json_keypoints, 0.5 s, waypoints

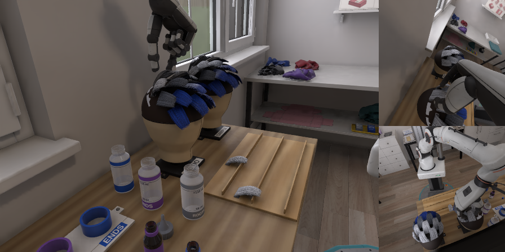R 715 303 313, 8 22 -97, 13 -97 -21, 22, tips 21 37 176, 21 96 178, 10 64 89, -14 61 79, -31 60 72. Base. Camera 106 798 449, 66 -64 -39, -71 -70 -4
{"arm": {"points": [705.0, 276.0, 429.2, 712.1, 323.2, 317.1, 717.8, 282.7, 308.2], "thumb": [20.5, 36.8, 176.2], "index": [21.0, 96.4, 177.6], "middle": [9.5, 63.6, 88.7], "ring": [-14.0, 61.2, 79.3], "little": [-31.3, 59.7, 72.0]}, "base": [0.0, 0.0, 0.000]}

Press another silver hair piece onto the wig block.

{"arm": {"points": [623.5, 302.4, 479.6, 632.7, 350.7, 367.8, 639.2, 306.8, 358.5], "thumb": [21.0, 33.9, 176.2], "index": [21.0, 99.1, 177.7], "middle": [8.9, 61.4, 103.7], "ring": [-13.9, 57.4, 89.7], "little": [-30.6, 56.5, 80.7]}, "base": [0.1, 0.0, 0.000]}
